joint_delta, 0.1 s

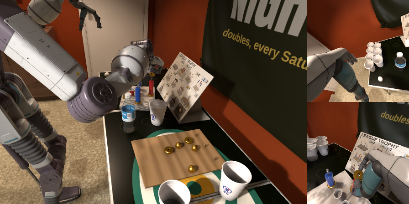R joints 46 18 -60 95 26 -60 54, 638 167 172, -8 34 -94, 96 27 2, 21, tips 24 30 134, 25 86 135, 9 56 81. L joints -20 33 53 139 41 -94 22, 314 581 374, 2 2 -100, -87 -50 -3, 119, tips 21 14 152, 30 -130 154, 6 -130 154. Torso joints 566. Base. Camera 333 -846 624, 26 81 -52, 96 -28 5

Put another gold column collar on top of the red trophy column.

R499499500495499504499497t500502499i501497499m500500500 B500500500
